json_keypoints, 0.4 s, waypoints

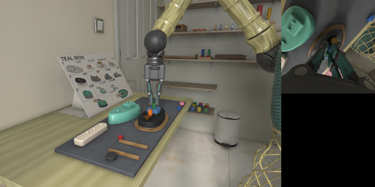R 694 -110 96, 0 0 -100, -97 23 0, 13. Camera 830 582 306, -11 -96 -25, -99 12 0
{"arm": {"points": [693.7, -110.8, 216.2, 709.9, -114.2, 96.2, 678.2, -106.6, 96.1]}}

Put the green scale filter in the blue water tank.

{"arm": {"points": [693.9, -111.2, 206.4, 708.4, -114.2, 86.5, 680.3, -107.5, 86.4]}}
